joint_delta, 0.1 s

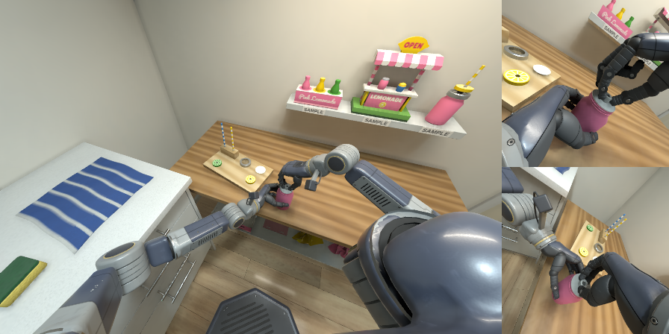R joints 89 64 -88 114 73 -64 -11, 423 -282 131, 1 1 -100, 85 52 2, 8, tips 15 37 123, 23 60 125, 6 60 125, -10 43 56, -22 42 50. L joints -2 46 -88 62 50 1 77, 425 -281 57, -30 -89 -35, -95 32 0, 58, tips 15 -11 124, 21 -83 125, 4 -85 125, -12 -84 122, -28 -80 109. Torso joints 561. Base. Head -19 47. Camera 108 -27 642, 65 -22 -73, -32 -95 0

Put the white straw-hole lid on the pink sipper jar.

R500500499499499500499492t500504499i500498499m500498499r500500500l501500500 L499501498499502501502485t501459489i499522496m500515497r500506499l500500500 B500500500
